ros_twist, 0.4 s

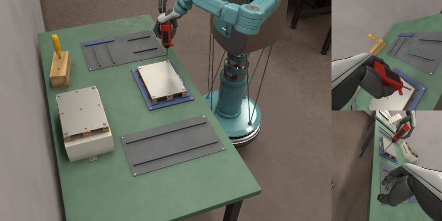R 391 -199 123, 0 0 -100, 52 85 0, 26, tips 15 26 124, 24 67 126, 6 67 125. L 500 145 190, -2 0 -100, -95 33 2, 35, tips 6 -22 123, 26 -70 125, 8 -74 126. Base. Camera 953 1384 1016, -24 -67 -70, -94 34 0

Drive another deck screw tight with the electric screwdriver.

right_twist: {linear: {x: 0.000, y: 0.000, z: 0.000}, angular: {x: 0.00, y: 0.00, z: 0.00}}
right_gripper: {position: 0.027}
right_thumb: {thumb_x: 0.000, thumb_y: 0.000, thumb_z: 0.000}
right_index: {index_x: 0.000, index_y: 0.000, index_z: 0.000}
right_middle: {middle_x: 0.000, middle_y: 0.000, middle_z: 0.000}
left_twist: {linear: {x: 0.001, y: 0.000, z: 0.019}, angular: {x: 0.01, y: -0.01, z: 0.13}}
left_gripper: {position: 0.020}
left_thumb: {thumb_x: 0.014, thumb_y: -0.001, thumb_z: -0.001}
left_index: {index_x: 0.000, index_y: 0.000, index_z: 0.000}
left_middle: {middle_x: 0.000, middle_y: 0.003, middle_z: -0.002}
cmd_vel: {linear: {x: 0.000, y: 0.000}, angular: {z: 0.000}}
